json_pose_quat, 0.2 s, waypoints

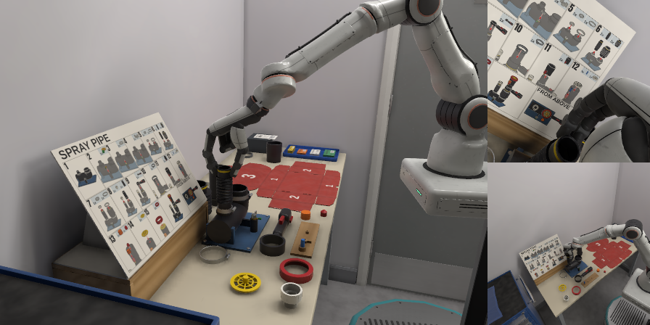R 745 169 219, 3 2 -100, 96 -27 2, 29, tips 21 42 176, 34 93 178, 9 92 177, -15 61 79, -31 60 72. Base. Camera 573 1182 586, 11 -94 -32, -99 -12 1
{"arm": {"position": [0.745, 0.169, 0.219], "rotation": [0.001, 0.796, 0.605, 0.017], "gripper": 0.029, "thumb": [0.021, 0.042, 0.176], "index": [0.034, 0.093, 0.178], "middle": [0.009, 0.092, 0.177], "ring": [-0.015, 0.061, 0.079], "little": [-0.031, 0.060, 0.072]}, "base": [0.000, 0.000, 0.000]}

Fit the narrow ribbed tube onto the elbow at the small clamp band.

{"arm": {"position": [0.744, 0.169, 0.214], "rotation": [-0.001, 0.797, 0.604, 0.015], "gripper": 0.014, "thumb": [0.023, 0.064, 0.169], "index": [0.032, 0.082, 0.175], "middle": [0.009, 0.082, 0.173], "ring": [-0.014, 0.061, 0.079], "little": [-0.030, 0.060, 0.072]}}
